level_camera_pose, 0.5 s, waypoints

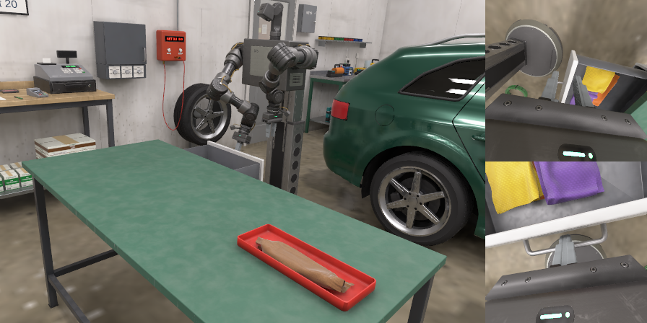R -6 653 2150, -30 91 -28, -69 0 72, 0. L 172 487 1970, -4 100 4, -72 0 -69, 29. Base. Camera 1389, 2 31 95, 100 -5 0
R499663787470591472431500572000 L543622742496600504428500431029 B500500500

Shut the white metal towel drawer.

R487663776463586464431500572001
